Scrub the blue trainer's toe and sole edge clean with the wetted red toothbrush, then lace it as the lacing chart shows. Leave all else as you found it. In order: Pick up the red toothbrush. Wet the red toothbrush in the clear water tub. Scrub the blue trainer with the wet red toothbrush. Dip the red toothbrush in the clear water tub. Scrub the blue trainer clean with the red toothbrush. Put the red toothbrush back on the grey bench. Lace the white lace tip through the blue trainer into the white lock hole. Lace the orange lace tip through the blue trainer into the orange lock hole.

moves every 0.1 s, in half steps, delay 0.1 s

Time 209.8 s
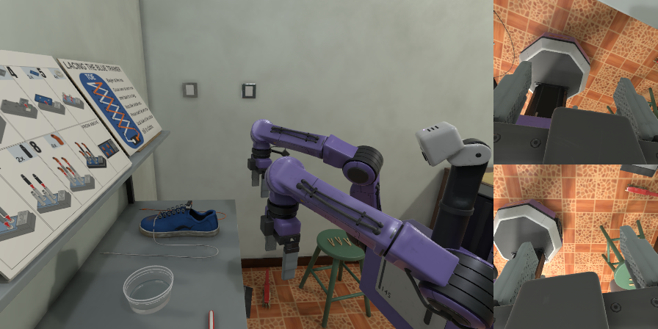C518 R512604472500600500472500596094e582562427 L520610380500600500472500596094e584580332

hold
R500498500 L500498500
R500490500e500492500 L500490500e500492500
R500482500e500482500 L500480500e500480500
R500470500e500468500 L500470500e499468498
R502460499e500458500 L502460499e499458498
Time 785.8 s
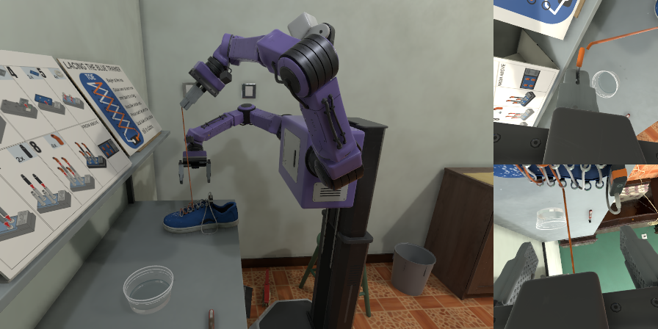C518 R450602486513562422599500517094e499549588 L451523447433572484566568531002e527499383

L500372497489496523500
L501398494494496516500
L500420490
L501446492
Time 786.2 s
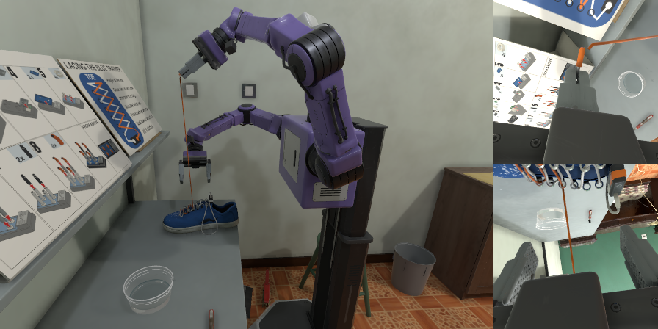C518 R451602486513562422599500517094e499548588 L451503447425563478557577528002e532495390

L501470494
hold
L500498500
hold
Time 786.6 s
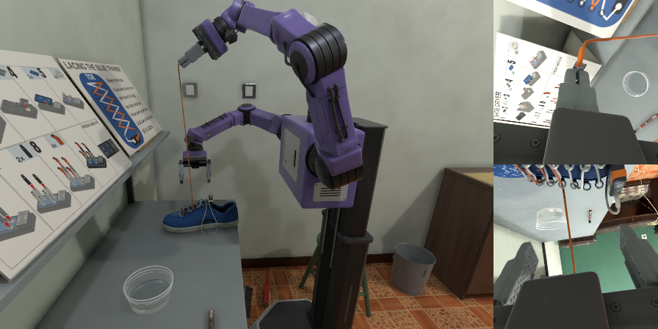C518 R451602486513562422599500517094e499548588 L452497446425562478556578528002e533494391

hold
hold
hold
hold
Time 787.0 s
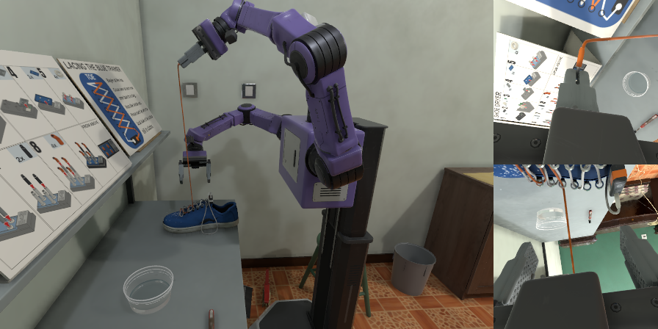C518 R450602486513562422599500517094e499548588 L451497446425562478556578528002e533494391

hold
hold
hold
hold
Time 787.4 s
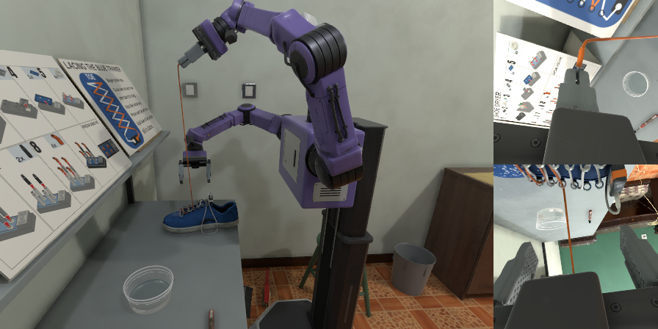C518 R450602486513562422599500517094e499548588 L451497446425562478556578528002e533494391

R500504507503480518466 L487552495506498488500e481514487
R500508514506460535500 L473606490514496475500e464524477
R499514523508444549500 L462650485519494464500e451536469
R496516525507440551500 L458662483521494460500e446540470
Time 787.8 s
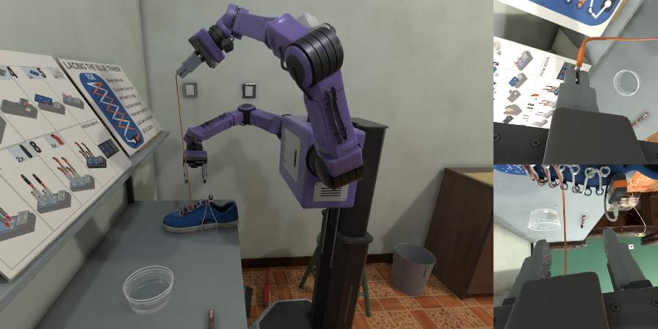C518 R451603488516565425595511530060e499549588 L449507446430569480562572532002e531495390

R496516525508438553500 L461664484521492460500e443544472
R497514527508438553500 L465660486522492462500e443548472
R499514526508438553500 L472656478523486466500e449550467
R496514525508440553500 L477648468525480470500e459552460
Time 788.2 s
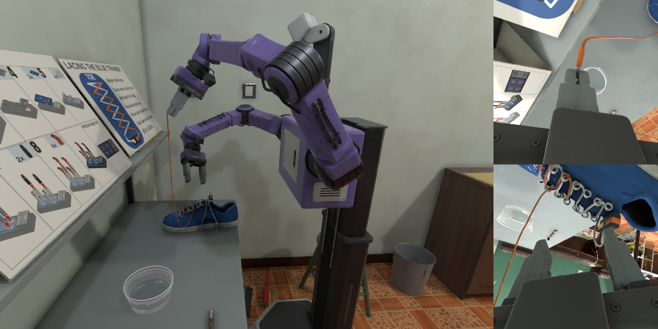C518 R450606492520574435570536562060e497549587 L442535443448585487574552543002e521502385

R495514523508440553500 L487642451526470479500e477550450
R495514523508440553500 L496634436528460485500e494546440
R496514522506438553500 L509624420530448493500e513542429
R497514520503438552500 L518616408529438499500e528540423
